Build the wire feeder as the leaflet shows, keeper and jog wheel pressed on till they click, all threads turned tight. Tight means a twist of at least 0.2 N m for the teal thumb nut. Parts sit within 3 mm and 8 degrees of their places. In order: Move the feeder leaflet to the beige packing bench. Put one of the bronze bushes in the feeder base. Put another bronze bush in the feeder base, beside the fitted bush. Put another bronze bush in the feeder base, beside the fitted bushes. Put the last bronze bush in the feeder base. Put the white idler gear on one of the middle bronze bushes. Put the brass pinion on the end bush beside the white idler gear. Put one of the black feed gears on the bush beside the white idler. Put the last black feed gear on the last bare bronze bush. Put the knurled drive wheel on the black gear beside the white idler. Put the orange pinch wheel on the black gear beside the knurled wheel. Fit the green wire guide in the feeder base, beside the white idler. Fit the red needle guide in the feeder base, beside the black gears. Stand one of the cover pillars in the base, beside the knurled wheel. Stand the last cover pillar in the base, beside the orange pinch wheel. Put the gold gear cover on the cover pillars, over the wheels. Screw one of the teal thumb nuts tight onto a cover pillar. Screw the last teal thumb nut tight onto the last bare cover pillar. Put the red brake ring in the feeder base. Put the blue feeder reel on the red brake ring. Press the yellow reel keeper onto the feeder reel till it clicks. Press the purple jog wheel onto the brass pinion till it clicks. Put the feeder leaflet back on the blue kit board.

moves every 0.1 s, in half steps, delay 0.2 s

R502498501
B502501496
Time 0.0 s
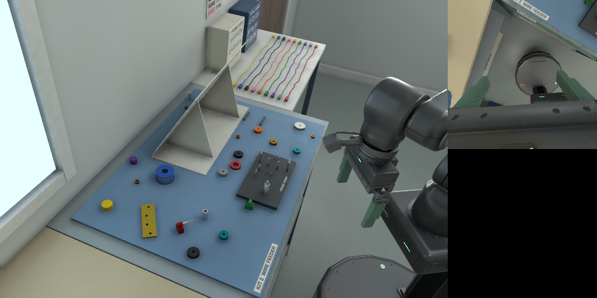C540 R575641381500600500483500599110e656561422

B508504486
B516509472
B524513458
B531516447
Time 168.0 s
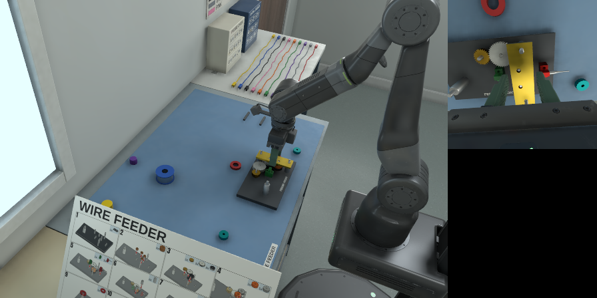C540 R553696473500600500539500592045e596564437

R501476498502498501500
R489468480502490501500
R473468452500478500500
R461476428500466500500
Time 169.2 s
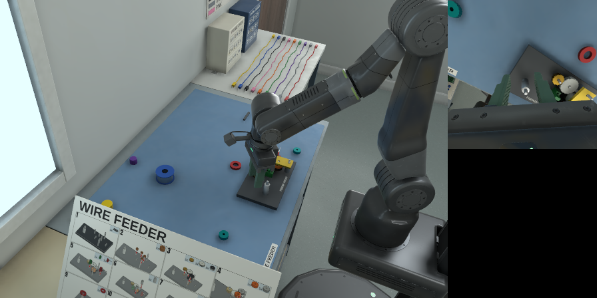C540 R532689436500600501464499593038e595563422

R451512418499444502500
R453516417499448502500
R456518421499456502500
R462518434500466500500
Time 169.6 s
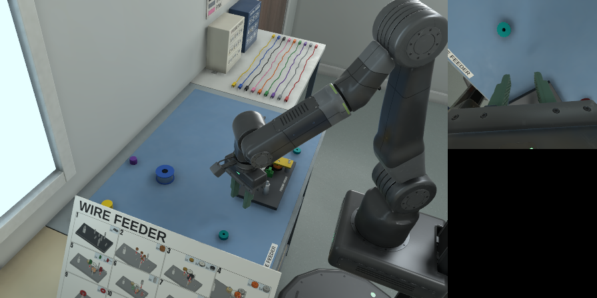C540 R523691420500600501433499574038e589566417

R469520447498474499500
R479522465497482501500
R491522483499490502500
R499514495
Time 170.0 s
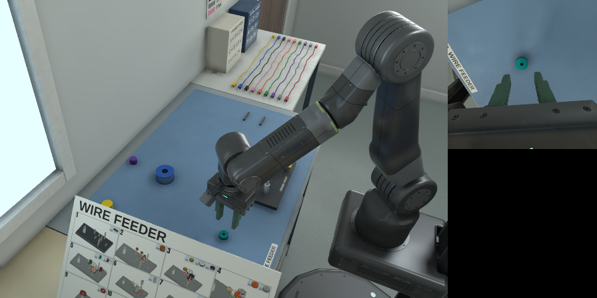C540 R514696406500600500416500555038e579571409

hold
hold
hold
hold
hold
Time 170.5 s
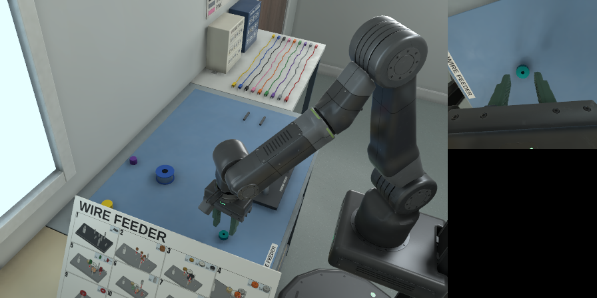C540 R514698405500600500415500553038e578572408

R502498504
hold
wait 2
R502504501
R503510502
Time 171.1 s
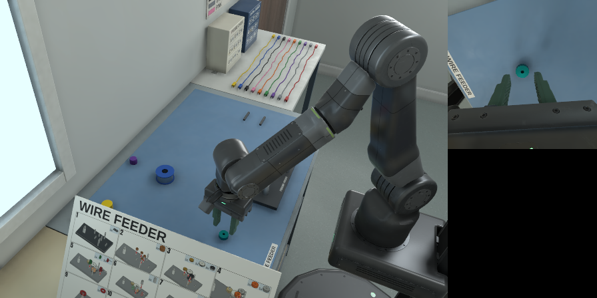C540 R514698406500600500415500553038e578572409

R503518502
R502524501
R502530501
R502530501
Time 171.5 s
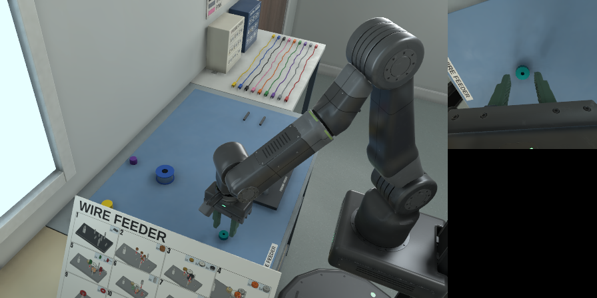C540 R514701406500600500415500553038e576572408

R502524501
R502514501
hold
hold
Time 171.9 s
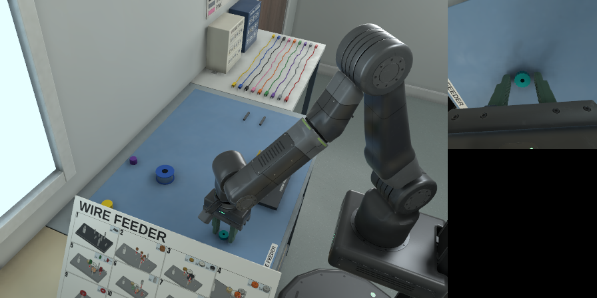C540 R514707406500600500415500553038e572575407

R502498501500500500477
hold
hold
hold
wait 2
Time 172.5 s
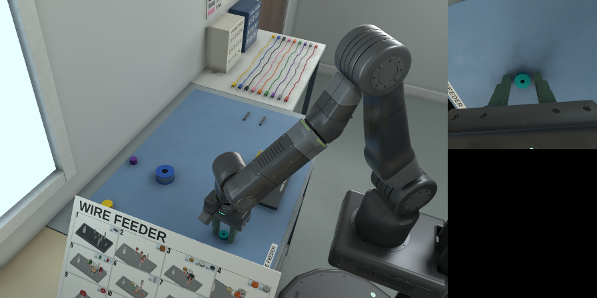C540 R514707406500600500415500553030e572575407

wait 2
R503484502500498500500
R506468510500494500500
R515458534500484500500
R525456561500472500500
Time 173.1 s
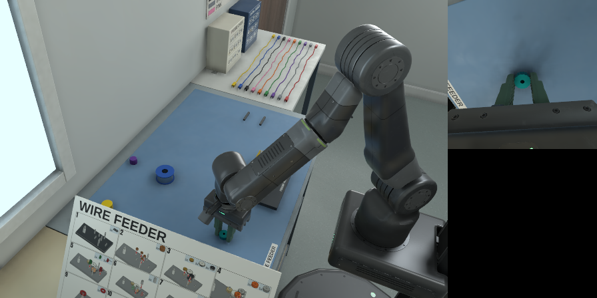C540 R514706406500600500415500553024e572575407

R534458580500460500500
R538464589500452500500
R537468591500446500500
R536472588502442501500
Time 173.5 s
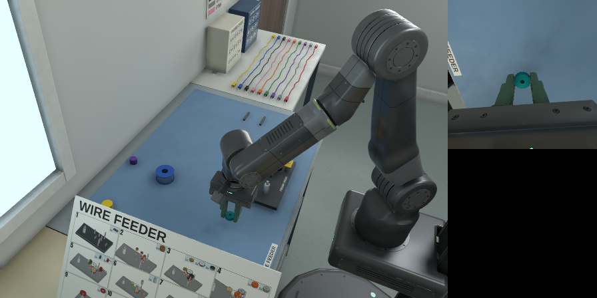C540 R519697417500600500406500535024e581569414

R535476587502440501500
R535478587503440499500
R535480587503440499500
R536482588502440501500
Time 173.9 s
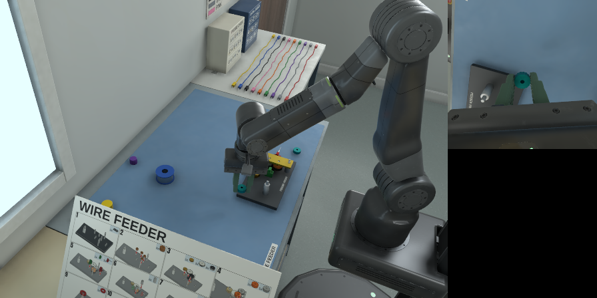C540 R527691439499600499401499488024e591565424

R537484591500440500500
R537486591501442498500
R536490588503450499500
R534494585503456499500
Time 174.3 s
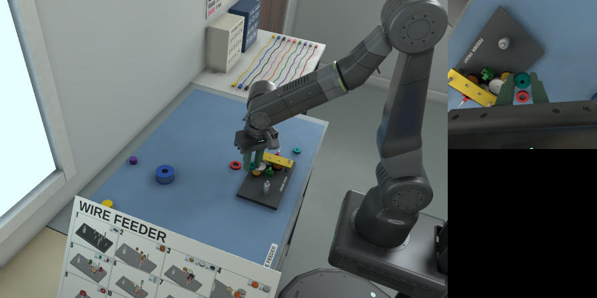C540 R534687458500600499416499446024e595564431

R529500573503466499500
R522508557502476501500
R515514534500486500500
R507516516500492500500
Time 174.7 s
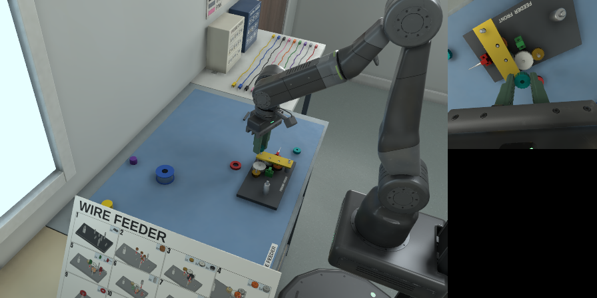C540 R541686473500600499433499425024e596564436

R501510505
hold
hold
hold
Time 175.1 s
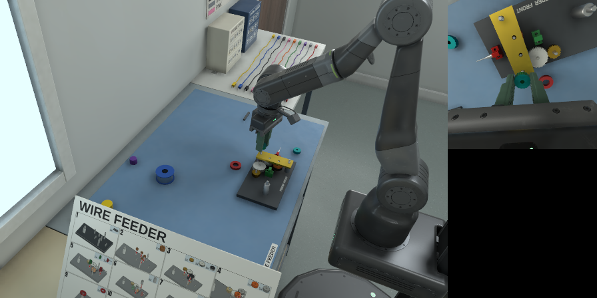C540 R542689478500600499439499421024e594565438

hold
hold
R499500497
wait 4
R504502498
R504504498
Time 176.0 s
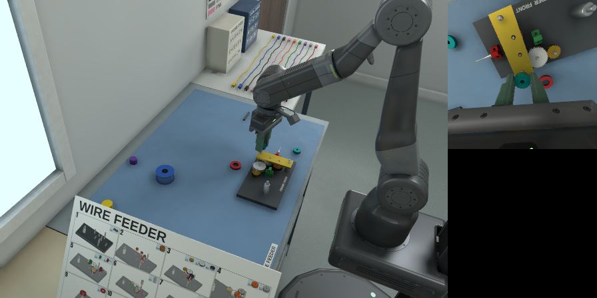C540 R542689478500600499439499421024e594565438

R501508498
R500510500
R501510498
R503510499
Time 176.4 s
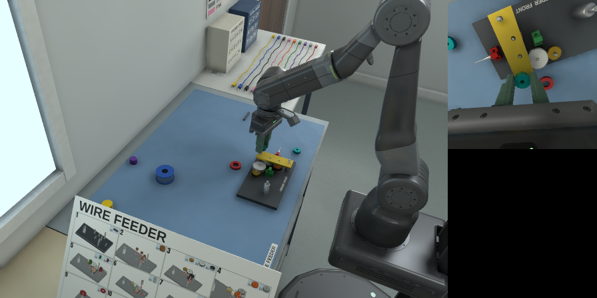C540 R542691478500600499439499421024e593565439

R503510499
R500508500
hold
R501500498
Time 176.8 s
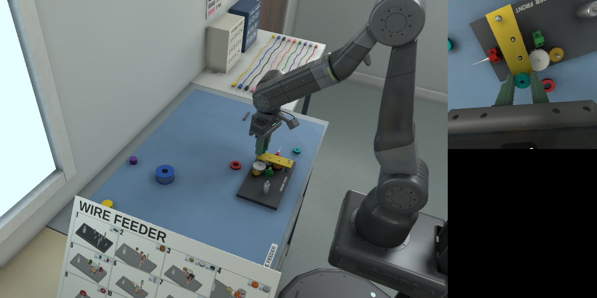C540 R542693478500600499439499421024e592566439

hold
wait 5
R501498498500522500505
R501498498500550500500
R501498498500582500500
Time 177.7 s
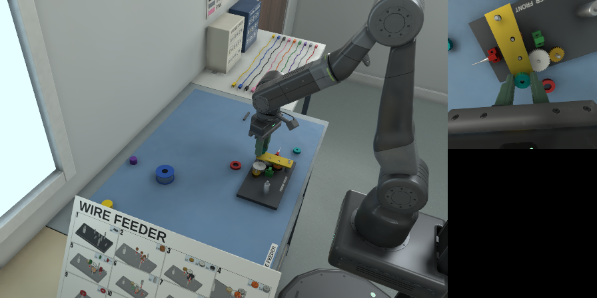C540 R542693478500600499439499421024e591566439

R501498498500606500500
R501498498500616500500
R501498498498618499500
R501500498498620499500
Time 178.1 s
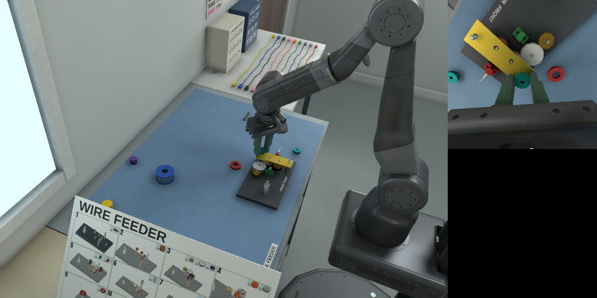C540 R542693478500600500406500466024e591566439

R501500498498620499500
R501500498498620499500
R501500498498620499500
R501500498498618499500
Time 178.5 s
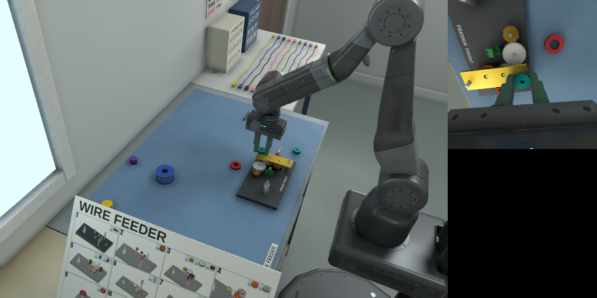C540 R542693478500600500414500551024e591566440

R501500498498618499500
R501500498498620499500
R501500498497620501500
R500500500497620501500
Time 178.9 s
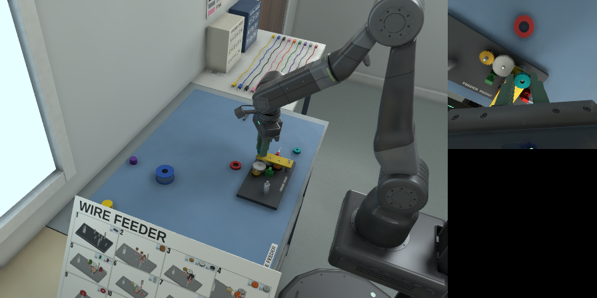C540 R542694478500600500486500599024e591566439

R500500500498620499500
R500500500500618500500
R500500500500618500500
R500500500500620500500
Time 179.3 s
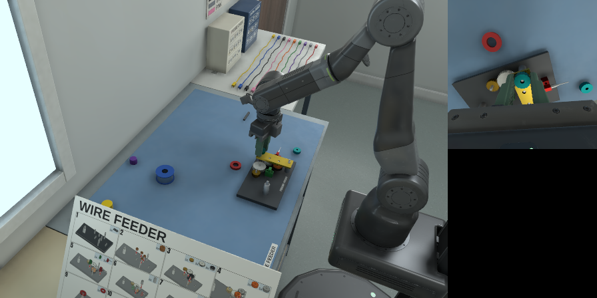C540 R542694478500600499569500573024e591566440

R500500500500620500500
R500500500500618500500
R500500500500618500500
R500500500500620500500
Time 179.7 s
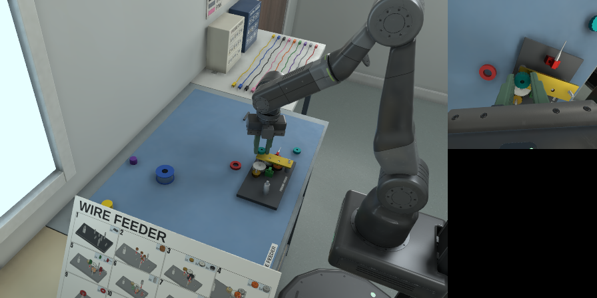C540 R542694478500600500600500493024e591566440

R500500500500620500500
R503500499499620502500
R503500499499614502510
R503500499498592499507
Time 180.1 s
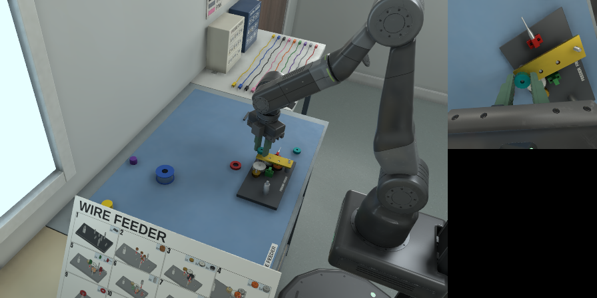C540 R542694478500600500557500418024e591566440

R503500499498562499500
R501500498500512500500
R500498500500464500500
R501498498500424500500
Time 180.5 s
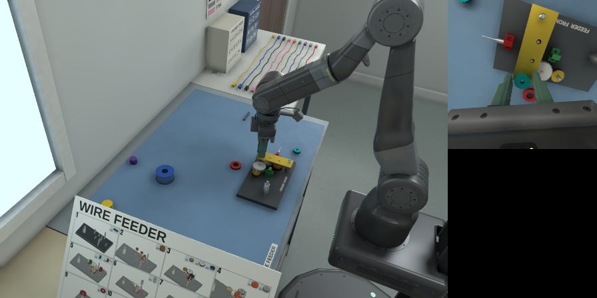C540 R542694478500600500493500400034e591566440

R503500499500398500500
R503500499502388501500
R500498500502386501500
R500498500500386500500
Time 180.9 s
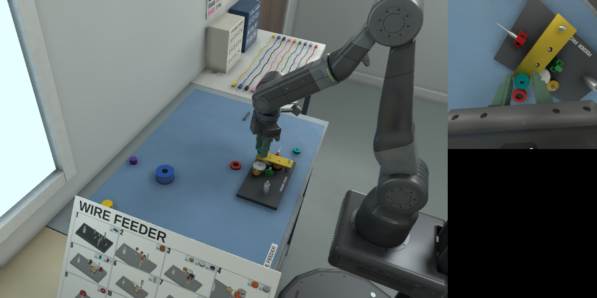C540 R542694478500600500540500408031e591566440

R501498498500388500500
R501500498500388500500
R501500498500386500500
R502500501500386500500
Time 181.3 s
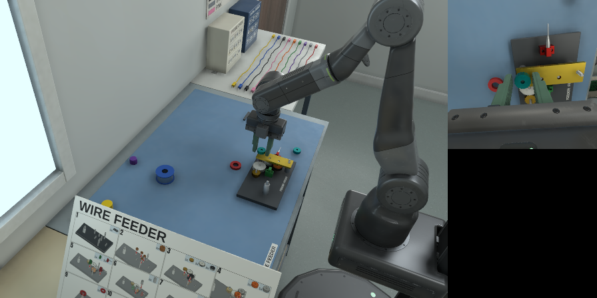C540 R542694478500600500595500469031e591566440

R502498501502386501500
R501498498502386501500
R501498498500386500500
R503500499500386500500
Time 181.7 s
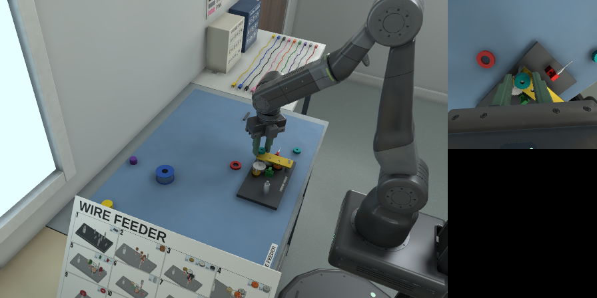C540 R542694478500600500586501551031e591566440

R503500499500388500500
R501500498500388500500
R500498500502386501500
R500498500502386501500
